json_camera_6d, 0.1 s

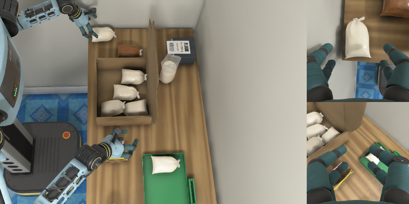R -95 145 1245, 51 -15 85, 75 56 -35, 39, tips 18 -28 131, 19 28 131, -19 28 131, -19 -28 131. L -300 -369 1623, 36 25 90, 11 94 -31, 92, tips 18 54 131, 19 -54 131, -19 -55 131, -19 54 131. Base. Camera 1465, 9 -40 -91
{"right": {"position": [-0.095, 0.145, 1.245], "rotation": [0.425, -0.811, -0.402, 0.750, 0.564, -0.345], "gripper": 0.039, "thumb": [0.018, -0.028, 0.131], "index": [0.019, 0.028, 0.131], "middle": [-0.019, 0.028, 0.131], "ring": [-0.019, -0.028, 0.131]}, "left": {"position": [-0.300, -0.369, 1.623], "rotation": [0.926, -0.211, -0.313, 0.110, 0.944, -0.311], "gripper": 0.092, "thumb": [0.018, 0.054, 0.131], "index": [0.019, -0.054, 0.131], "middle": [-0.019, -0.055, 0.131], "ring": [-0.019, 0.054, 0.131]}, "base": [0.000, 0.000, 0.000]}

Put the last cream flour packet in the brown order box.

{"right": {"position": [-0.095, 0.145, 1.245], "rotation": [0.425, -0.811, -0.402, 0.750, 0.564, -0.345], "gripper": 0.040, "thumb": [0.018, -0.028, 0.131], "index": [0.019, 0.028, 0.131], "middle": [-0.019, 0.028, 0.131], "ring": [-0.019, -0.028, 0.131]}, "left": {"position": [-0.287, -0.359, 1.642], "rotation": [0.926, -0.211, -0.313, 0.110, 0.944, -0.312], "gripper": 0.093, "thumb": [0.018, 0.055, 0.131], "index": [0.019, -0.055, 0.131], "middle": [-0.019, -0.055, 0.131], "ring": [-0.019, 0.054, 0.131]}, "base": [0.000, 0.000, 0.000]}
